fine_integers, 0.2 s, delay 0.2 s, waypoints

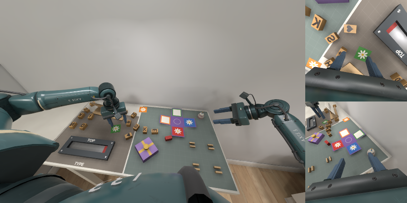R 552 -187 923, 13 78 -62, 99 -16 0, 70. L 387 310 880, 1 -1 -100, -61 79 -1, 61. Base. Camera 110 26 1333, 72 23 -65, 30 -95 0
55226,-18690,92298,-18353,-15600,-8937,7000,38679,30982,88002,-10079,29679,-202,6149,0,0,0

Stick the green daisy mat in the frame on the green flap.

55292,-18702,92411,-18368,-15640,-8969,7000,37959,33901,84602,-7646,30400,-162,6149,-55,30,-1
